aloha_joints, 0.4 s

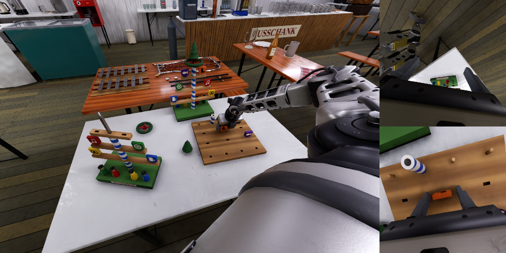R joints 61 75 -100 80 -110 35 46, 420 -530 43, 30 -15 -94, -43 -90 0, 62. L joints 123 102 -123 126 -84 83 -49, 301 356 254, 7 -25 -97, 97 26 0, 110. Torso joints 459. Base. Head -38 45. Camera 104 -50 594, 56 -43 -71, -61 -79 0
[2.148, 1.772, -2.143, 2.201, -1.467, 1.455, -0.854, 1.00, 1.061, 1.305, -1.752, 1.397, -1.918, 0.618, 0.802, 0.57, 0.459, 0.000, 0.000, 0.000, -0.658, 0.787]

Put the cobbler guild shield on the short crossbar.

[2.148, 1.772, -2.143, 2.201, -1.466, 1.455, -0.853, 1.00, 1.060, 1.304, -1.752, 1.396, -1.919, 0.616, 0.802, 0.20, 0.459, 0.000, 0.000, 0.000, -0.659, 0.787]
